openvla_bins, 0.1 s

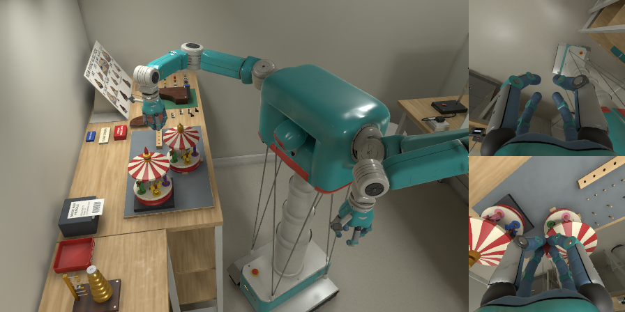R -300 -114 1323, 3 77 64, 91 -29 30, 8, tips 0 -11 122, 10 0 123, 0 10 123, -11 0 122. L 308 212 922, -2 75 66, -100 -5 3, 30, tips 0 22 123, 22 0 123, 0 -21 123, -22 0 123. Base. Camera 1010, 2 -76 -65

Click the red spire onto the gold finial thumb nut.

143 118 128 128 128 128 0 128 128 128 128 128 128 128 128 128 128 128 128 128 128 128 128 128 128 61 128 128 128 128 128 128 128 128 128 128 128 128 128 128 128
